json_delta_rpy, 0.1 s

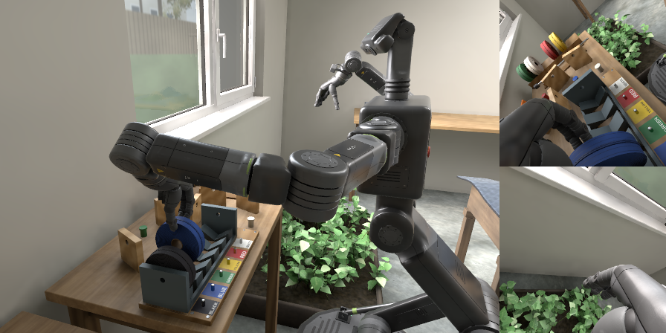R 329 -469 306, 0 0 -100, 91 -42 0, 96, tips 15 -12 123, 21 106 124, 4 106 125, -13 107 122, -28 104 102. L 386 533 183, 4 -3 -100, -17 98 -3, 25, tips 14 -26 124, 23 -67 125, 6 -67 125, -10 -43 56, -22 -42 51. Base. Camera -41 1041 534, 42 -84 -33, -89 -45 1

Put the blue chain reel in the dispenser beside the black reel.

{"left": {"position": {"x": 0.0, "y": -0.2, "z": -8.5}, "rotation": {"roll": 0.2, "pitch": 0.1, "yaw": 0.2}, "grip": 0.11}}
